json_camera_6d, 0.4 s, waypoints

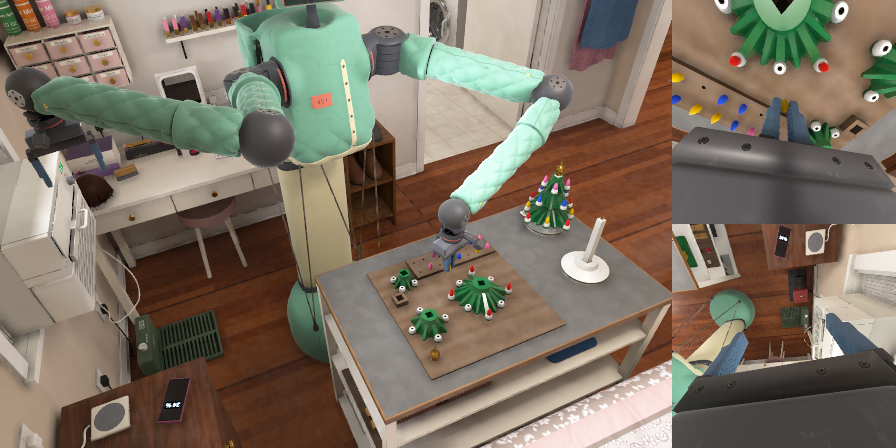R -612 -121 1123, 9 75 65, -88 37 -31, 110. L 351 130 1487, 8 76 65, -77 46 -44, 11. Base. Camera 1977, -9 -76 -65
{"right": {"position": [-0.612, -0.121, 1.123], "rotation": [0.471, 0.544, -0.695, -0.878, 0.368, -0.307], "gripper": 0.110}, "left": {"position": [0.351, 0.130, 1.487], "rotation": [0.636, 0.461, -0.619, -0.767, 0.463, -0.443], "gripper": 0.011}, "base": [0.000, 0.000, 0.000]}

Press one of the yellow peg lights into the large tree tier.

{"right": {"position": [-0.612, -0.121, 1.123], "rotation": [0.471, 0.544, -0.695, -0.878, 0.367, -0.308], "gripper": 0.110}, "left": {"position": [0.385, 0.143, 1.475], "rotation": [0.654, 0.444, -0.613, -0.752, 0.474, -0.458], "gripper": 0.000}, "base": [0.000, 0.000, 0.000]}
